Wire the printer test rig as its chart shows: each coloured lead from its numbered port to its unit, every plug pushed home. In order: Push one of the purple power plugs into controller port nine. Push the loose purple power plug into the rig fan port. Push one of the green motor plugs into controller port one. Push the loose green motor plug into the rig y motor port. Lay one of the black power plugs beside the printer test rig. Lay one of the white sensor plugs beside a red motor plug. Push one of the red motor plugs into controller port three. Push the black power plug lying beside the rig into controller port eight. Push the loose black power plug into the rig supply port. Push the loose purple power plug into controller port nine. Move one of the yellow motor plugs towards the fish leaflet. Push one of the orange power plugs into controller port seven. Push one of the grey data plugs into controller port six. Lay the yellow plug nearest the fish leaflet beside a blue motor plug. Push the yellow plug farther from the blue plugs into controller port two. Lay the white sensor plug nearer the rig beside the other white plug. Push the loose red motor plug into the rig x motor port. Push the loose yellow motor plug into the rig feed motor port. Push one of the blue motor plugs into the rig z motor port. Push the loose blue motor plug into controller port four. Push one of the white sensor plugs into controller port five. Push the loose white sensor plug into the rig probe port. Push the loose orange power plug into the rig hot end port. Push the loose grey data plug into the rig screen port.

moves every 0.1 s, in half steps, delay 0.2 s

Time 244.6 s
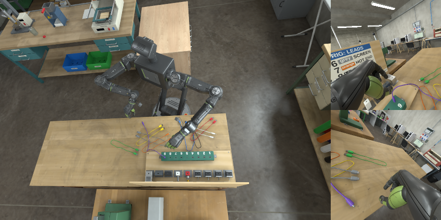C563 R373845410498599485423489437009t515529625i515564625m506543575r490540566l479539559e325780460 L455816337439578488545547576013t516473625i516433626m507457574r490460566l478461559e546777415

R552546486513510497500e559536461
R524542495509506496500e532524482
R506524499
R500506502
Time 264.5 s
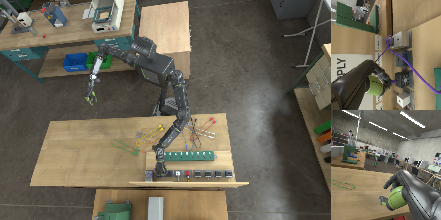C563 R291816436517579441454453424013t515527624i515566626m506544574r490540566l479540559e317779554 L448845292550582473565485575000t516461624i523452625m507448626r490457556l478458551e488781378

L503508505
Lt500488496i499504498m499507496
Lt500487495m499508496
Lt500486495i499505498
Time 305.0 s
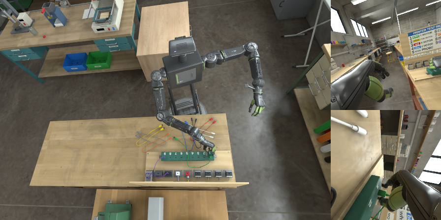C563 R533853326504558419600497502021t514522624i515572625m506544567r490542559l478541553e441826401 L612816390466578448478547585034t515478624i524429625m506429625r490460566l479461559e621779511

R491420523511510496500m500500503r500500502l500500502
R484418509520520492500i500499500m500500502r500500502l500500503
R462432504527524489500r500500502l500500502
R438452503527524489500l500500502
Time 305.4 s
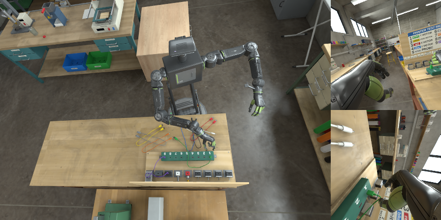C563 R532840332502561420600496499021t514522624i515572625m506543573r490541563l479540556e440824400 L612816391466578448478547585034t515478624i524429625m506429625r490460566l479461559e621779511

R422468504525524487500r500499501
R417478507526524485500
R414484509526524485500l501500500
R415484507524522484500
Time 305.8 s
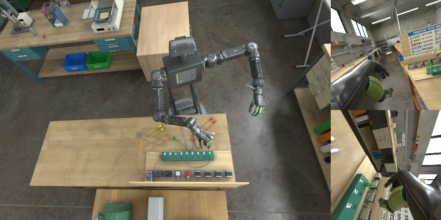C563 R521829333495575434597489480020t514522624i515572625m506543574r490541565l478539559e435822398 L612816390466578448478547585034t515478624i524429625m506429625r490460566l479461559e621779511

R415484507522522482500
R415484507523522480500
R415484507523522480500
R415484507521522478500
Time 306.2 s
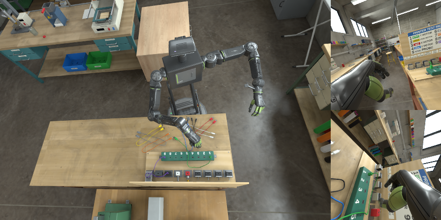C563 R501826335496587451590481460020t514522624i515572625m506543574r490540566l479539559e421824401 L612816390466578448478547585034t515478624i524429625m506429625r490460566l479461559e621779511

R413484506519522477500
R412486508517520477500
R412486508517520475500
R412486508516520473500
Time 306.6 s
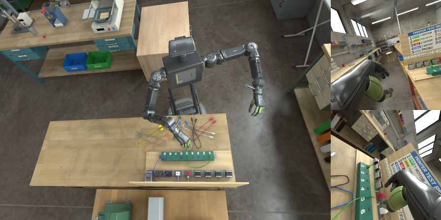C563 R485824337503593463579475444020t514522624i515572625m506543574r490540566l479539559e412825405 L612816390466578448478547585034t515478624i524429625m506429625r490460566l479461559e621779511

R412486508514520472500
R412486508512520472500
R411488508512520472500
R412488510510520469500
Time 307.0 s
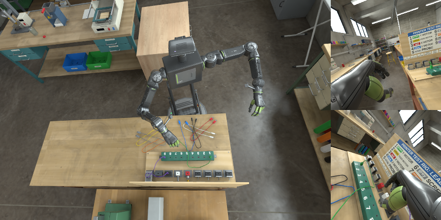C563 R467821339517595473564468430020t514522624i515572625m506543574r490540566l479539559e399826414 L612816390466578448478547585034t515478624i524429625m506429625r490460566l479461559e621779511

R412488510507518469500
R412488510505518468500
R412488510505518468500
R414490511502516470500
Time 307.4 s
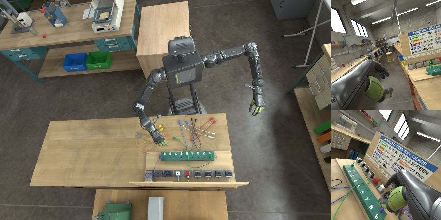C563 R447818341537589475543460419020t514522624i515572625m506543574r490540566l479539559e387828429 L612816390466578448478547585034t515478624i524429625m506429625r490460566l479461559e621779511

R424490511501514476500
R439492510500510482500
R464494505500506490500
hold
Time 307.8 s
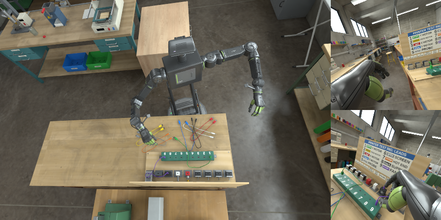C563 R430816343552580472524454415020t514522624i515572625m506543574r490540566l479539559e384831439 L612816390466578448478547585034t515478624i524429625m506429625r490460566l479461559e622779511

R500500502500500500500
hold
hold
hold
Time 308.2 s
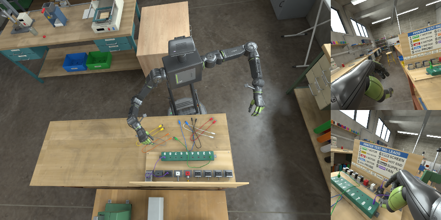C563 R428816343554579471522453414020t514522624i515572625m506543574r490540566l479539559e384831439 L612816390466578448478547585034t515478624i524429625m506429625r490460566l479461559e622779511

hold
R500498502
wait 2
B500500497
R500500502 B499502490
B499504478
B498505466
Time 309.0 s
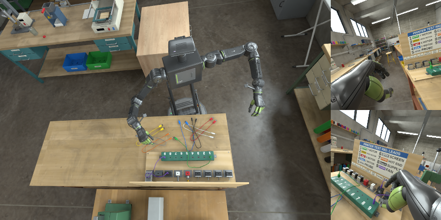C563 R426816344554579470521453414020t514522624i515572625m506543574r490540566l479539559e384831441 L611816389466578448479547586034t515478624i524429625m506429625r490460566l479461559e622779509

B497506456
B497508447
B497510438
B496511431
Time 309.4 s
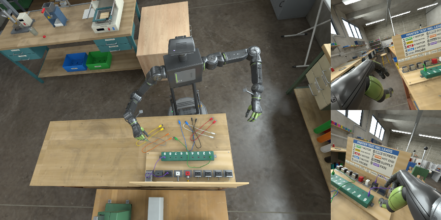C563 R411816354550579463510453412020t514522624i515572625m506543574r490540566l479539559e381831456 L600816376459578453490547588034t515478624i524429625m506429625r490460566l479461559e626779494

B496512426
B496512423
B496512421
B496512421
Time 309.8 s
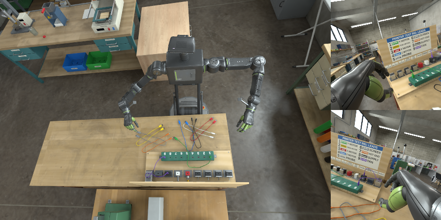C563 R391816374542579455493453412020t514522624i515572625m506543574r490540566l479539559e381831476 L581816360451578462507547588034t515478624i524429625m506429625r490460566l479461559e629779474

R500498502 B496512423
B496512427
B496511432
B496509438
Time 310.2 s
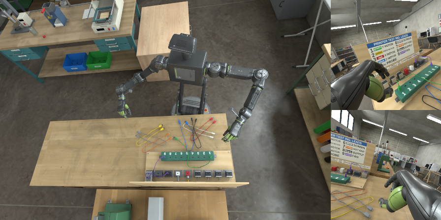C563 R370816406529579446471453417020t514522624i515572625m506543574r490540566l479539559e388831510 L550816343443578475529547583034t515478624i524429625m506429625r490460566l479461559e625779438

B497508447
B498507457
B498505467
B498503478
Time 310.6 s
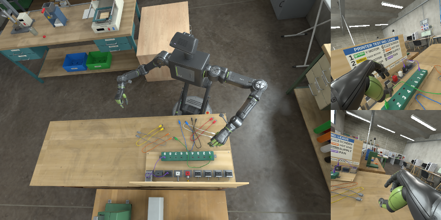C563 R363816426520579442459453422020t514522624i515572625m506543574r490540566l479539559e394831525 L531816338440578484541547578034t515478624i524429625m506429625r490460566l479461559e620779422

B499501490
hold
hold
hold
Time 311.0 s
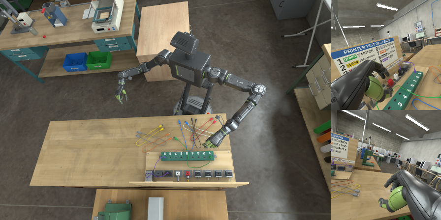C563 R360816434517579441454453424020t514522624i515572625m506543574r490540566l479539559e398831533 L523816337439578487545547576034t515478624i524429625m506429625r490460566l479461559e616779414

hold
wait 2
Lt500502501i500496501m500502499
Lt500511502i498486502m499515490
Lt500523501i496475501m499527471
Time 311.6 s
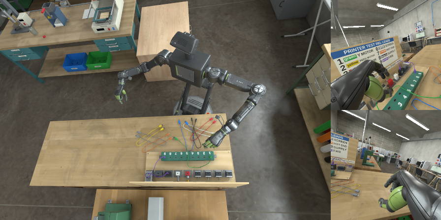C563 R360816434517579441454453424020t514522624i515572625m506543574r490540566l479539559e398831533 L523816337439578487545547576034t515478624i524429625m506429625r490460566l479461559e616779415

Lt500529499i494473498m500523459
Lt500523497i494480496m501511463
Lm501500480
Li498497499m501500492
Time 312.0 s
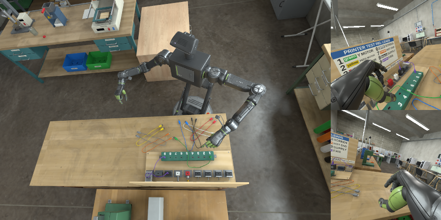C563 R360816434517579441454453424020t514522624i515572625m506543574r490540566l479539559e398831533 L523816337439578487545547576061t515504625i519400626m505456588r490460566l479461559e616779415

Lm500501497
L500498502t500495501i499503501
L488506508504502499500t500484501i499511501m500500499
L470518514508504500500i500511501
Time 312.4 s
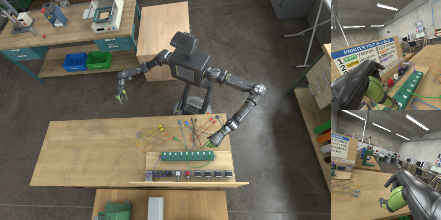C563 R360816434517579441454453424020t514522624i515572625m506543574r490540566l479539559e398831533 L523816337439578487545547576071t515511623i516395624m506457575r490460566l479461559e616779414

L446530522513506499500t500488500i500513500
L426538530517508497500t500488500i500512500
L415538533519510496500t500486500i500513500
L415536537519508496500t500487500i500513500
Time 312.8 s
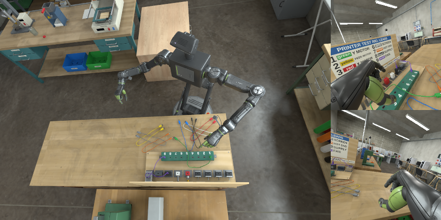C563 R360816434517579441454453424020t514522624i515572625m506543574r490540566l479539559e398831533 L517820339440579493548543577049t515496624i515408625m506456574r490460566l479461559e614780411

L415534537519508496500t500491500i500512500
L413532537519508496500t500498500i500504500
L415536533519508496500t500502500i500502500e443510449
L417540534519508496500t500500499i500503500e435510450
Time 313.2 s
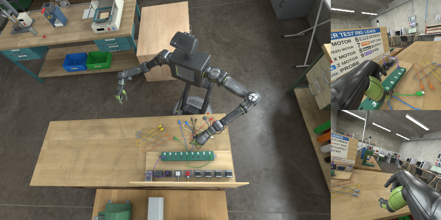C563 R360816434517579441454453424020t514522624i515572625m506543574r490540566l479539559e398831533 L496830348442581511555528579024t515480624i515426625m506456574r490460566l479461559e601783397

L424550531519506496500t501492499i501510499m500500498r500500498l500500499
L431560528519506496500t500498500i500502500m500501500r499500500l500500501
L442572525519506496500t500492499i500507499m500500499r500500499l500500499
L451580518519506496500t499502500i499496500m500500501r500500501l501500501
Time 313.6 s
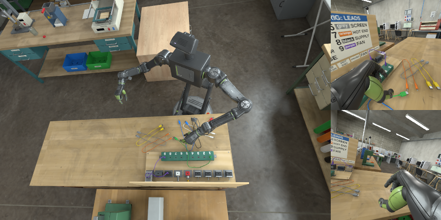C563 R360816434517579441454453424020t514522624i515572625m506543574r490540566l479539559e398831533 L481838355446580524559516579021t515479624i516429625m506456574r490460566l478461559e591785389

L469574512517506497500
L487560505513504497500t500504501
L498536502
hold
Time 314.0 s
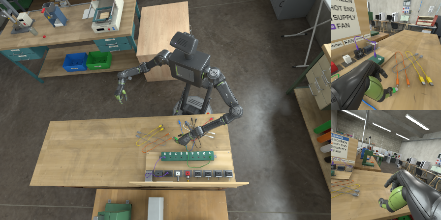C563 R360816434517579441454453424020t514522624i515572625m506543574r490540566l479539559e398831533 L470856360450577540564502577020t515478624i515429625m506457574r490460566l479461560e577795384

hold
L502498502500500500500
hold
hold
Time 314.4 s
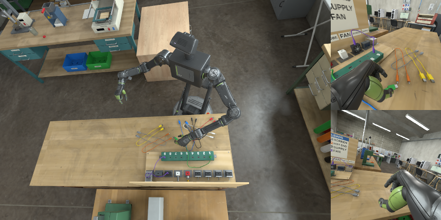C563 R360816434517579441454453424020t514522624i515572625m506543574r490540566l479539559e398831533 L470859360451577541564500577021t515479624i515428625m506457574r490460566l479461560e576796384

L492514511496498497500t500495500i500502500e480488490
L482530519493496492500t500494500i500504500
L484532517492496490500
L494530509494496491500i500504500
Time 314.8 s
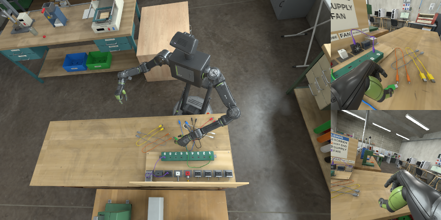C563 R360816434517579441454453424020t514522624i515572625m506543574r490540566l479539559e398831533 L469861361451578540564500577020t515478624i515428625m506457574r490460566l479461560e575795383

L502524502495498495500t500497499i500502500
L502518500t500491498i501507499m500500498r500500498l500500498
Lt500498500i500502500m500500501r500501500l500501500
L502502500t501494499i501507499m500500499r500500499l500500499
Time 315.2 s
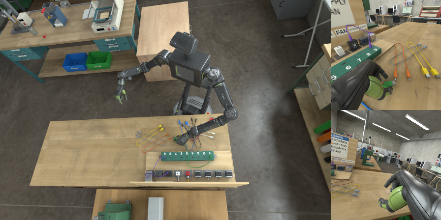C563 R360816434517579441454453424020t514522624i515572625m506543574r490540566l479539559e398831533 L467868363455582535562500578013t515472624i515432625m506457574r490460566l479461560e571796382

Lt499505501i499498501m500500501r500500501l500500501
hold
Lt500501500i499500500
L502500502t501491498i501508498m500500499r500500499l500500499
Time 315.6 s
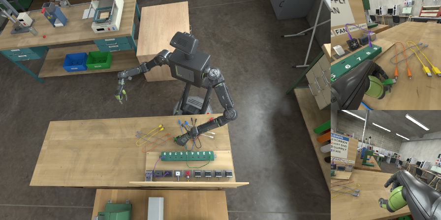C563 R360816434517579441454453424020t514522624i515572625m506543574r490540566l479539559e398831533 L467869362455582535562500578008t515469624i516436625m506457573r490460565l479461559e571797382

Lt500496500i500505500m500500501r500500501l501500500
L502500500t500498501i500503501m500500501r500500501l500500501
Lt500499500i500502499r500499500l500500501
Lt500492497i501508496m500500497r500500497l500500498
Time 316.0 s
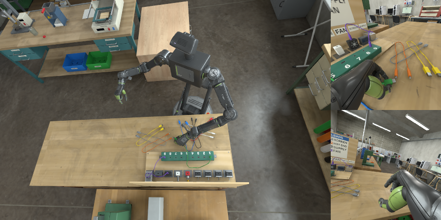C563 R360816434517579441454453424020t514522624i515572625m506543574r490540566l479539559e398831533 L467869362455582535562500578004t515467623i515439625m506457573r490460565l479461559e571798382

Lt501490496i502510496
Lt500495499i501504499m500500497r500500497l501500497
Lt500495499i501504499m500500497r500500497l501499497
Li501505499m500500497r500500497
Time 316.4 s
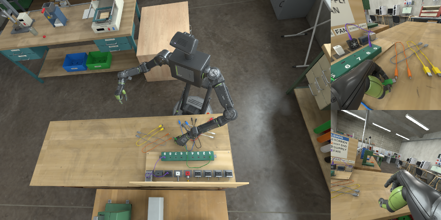C563 R360816434517579441454453424020t514522624i515572625m506543574r490540566l479539559e398831533 L467869362455582535562500578003t516467623i516440624m507457572r490460564l479461558e570797382

Lm500500497r500500497l500500498
L502494502t500494499m500500497r500500497l500500498
L502488502
L502480502i500507498m500500497r500499498l500499498
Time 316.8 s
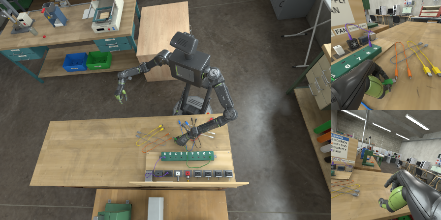C563 R360816434517579441454453424020t514522624i515572625m506543574r490540566l479539559e398831533 L467869362455582535562500578004t516466624i516439625m507456568r490460560l479460555e571797382

L502474502t500493498m500500497l500499498
L502466502t500492498i501508498r499499498
L502462502m500499498r499499498l500499499
L502472502i501509498l500499499
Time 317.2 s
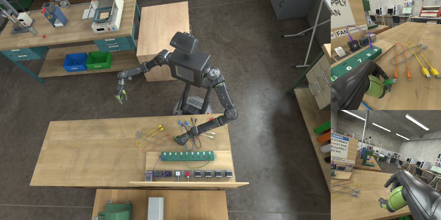C563 R360816434517579441454453424020t514522624i515572625m506543574r490540566l479539559e398831533 L467865362455582535562500579003t515466624i516440625m507456565r490459558l479459552e572795382

Lt501491497i501509497r500499499
Lt501490497i502510497r500498499
L502498500
hold
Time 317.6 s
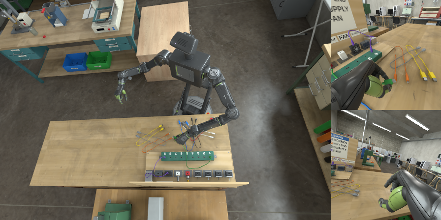C563 R360816434517579441454453424020t514522624i515572625m506543574r490540566l479539559e398831533 L467861363455582535562500579004t515466624i516440625m507455563r490458556l478458551e573794382

Lt501489497i501511497
hold
L502488502498500498500t502485495i502515495
L504468501495504495500t502484495i503516494e501474496
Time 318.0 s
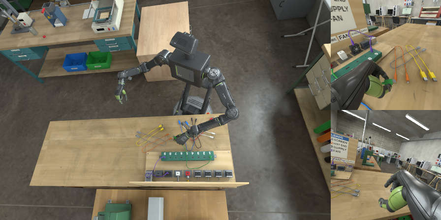C563 R360816434517579441454453424020t514522624i515572625m506543574r490540566l479539559e398831533 L467861362455582535562500578003t515466624i516440625m507455563r490457556l478458551e573794382

L516444499490510490500t502483494i503517493
L538426496485512485500i502518493
L557420493483514482500t502481493i502518493
L570424490481516482500t502479492i503520492
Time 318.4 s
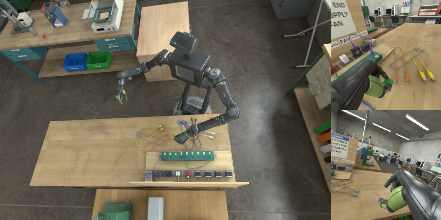C563 R360816434517579441454453424020t514522624i515572625m506543574r490540566l479539559e398831533 L468855362460585533565501576003t515466624i517440625m507455563r490457556l478458551e574789382

L580436488481516482500t503477491i504522491
L589452486481516484500
L595468485481516484500
L599480484479516483500
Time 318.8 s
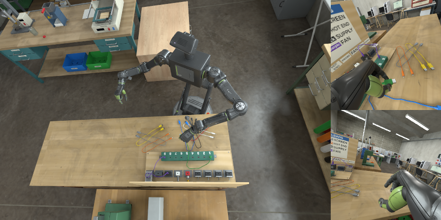C563 R360816434517579441454453424020t514522624i515572625m506543574r490540566l479539559e398831533 L483840359475594524572502569002t515465624i516440625m507455563r490457556l478458551e585779386

L599486484479516483500
L602492482479516485500
L601496484479516485500
L601498484476514487500
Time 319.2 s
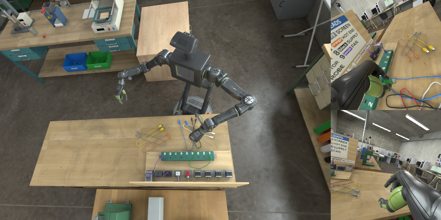C563 R360816434517579441454453424020t514522624i515572625m506543574r490540566l479539559e398831533 L504835355488599511580503560002t515465624i516440625m507455563r490457556l478458551e599778395

L601496484476514487500
L601494484476516487500
L599490484476516489500
L598486480476514489500e536510561
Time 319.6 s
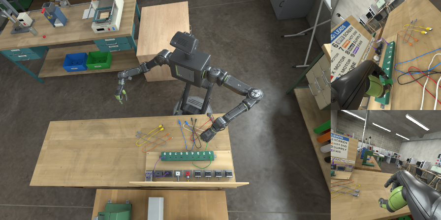C563 R360816434517579441454453424020t514522624i515572625m506543574r490540566l479539559e398831533 L526835351498600495587504550002t515465624i516440625m507455563r490457556l478458551e611779407

L585480465476514489500e522510541
L558480438475516491500
L526482415475516493500
L500488404475514491500
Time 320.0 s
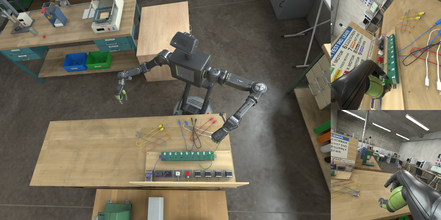C563 R361816434517579441454453424020t514522624i515572625m506543574r490540566l479539559e398832533 L548831343505597474593505537002t515465624i516440625m507455563r490457556l478458551e618780418

L488492401473514492500
L483494403473514494500e458490444
L487498403473514494500e454490446
L487504403473514494500e450494445
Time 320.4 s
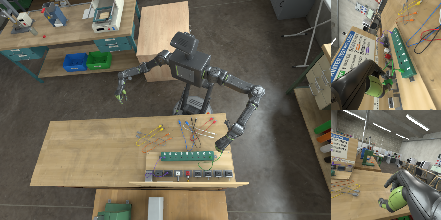C563 R360816434517579441454453424020t514522624i515572625m506543574r490540566l479539559e398832533 L549829324506591459596506527002t515465624i516440625m507455563r490457556l478458551e613780409

L491518406470514496500e449510449
L494534411470514498500e447522452
L498550430472514498500
L500558461472514498500
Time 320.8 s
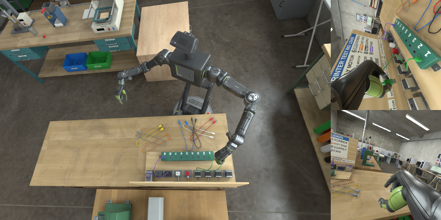C563 R360816434517579441454453424020t514522624i515572625m506543574r490540566l479539559e398831533 L546832299503579439599507514002t515465624i516440625m507455563r490457556l478458551e599780395

L503560486476510499500
L503544496e493546503
L500526500
L500512502498502500500
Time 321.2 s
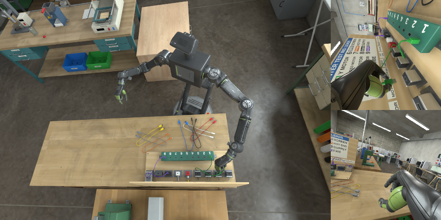C563 R360816434517579441454453424020t514522624i515572625m506543574r490540566l479539559e398831533 L546842291498568427600508504002t515465624i516440625m507455563r490457556l478458551e596788393

hold
L500498502500500500500
hold
hold
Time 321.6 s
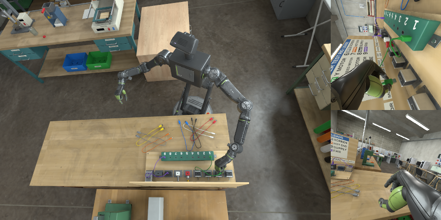C563 R360816434517579441454453424020t514522624i515572625m506543574r490540566l479539559e398831533 L546846291497567426600508503002t515465624i516440625m507455563r490457556l478458551e595792393

hold
hold
L499496504
hold
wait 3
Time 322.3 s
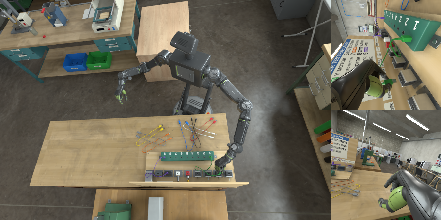C563 R360816434517579441454453424020t514522624i515572625m506543574r490540566l479539559e398831533 L546846291497567426600508503002t515465624i516440625m507455563r490457556l478458551e595792393

L497504504496502499500t503475490i504526488
L495512503493504496500t504473489i505528487
L495516503493506496500t504472488
L497514504493506496500i503528486
L497508504
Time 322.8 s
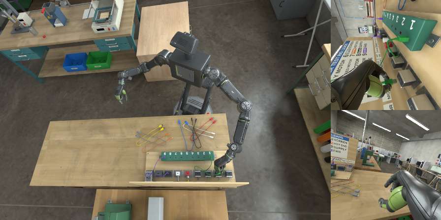C563 R360816434517579441454453424020t514522624i515572625m506543574r490540566l479539559e398831533 L545849291496564423600506501002t515465624i517441625m507455563r490457556l478458551e594794393

hold
hold
hold
L500500502499496506500e501516504
L500504502498492510500e504522511
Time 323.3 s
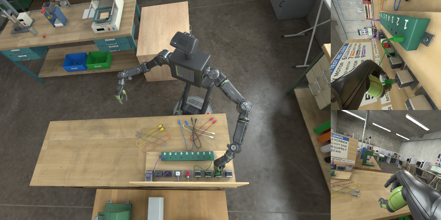C563 R360816434517579441454453424020t514522624i515572625m506543574r490540566l479539559e398831533 L545850291496563422600505499002t515465624i517441625m507455563r490457556l478458551e594795393

L501508504498494508500
L502504502
L504508503
L504508503
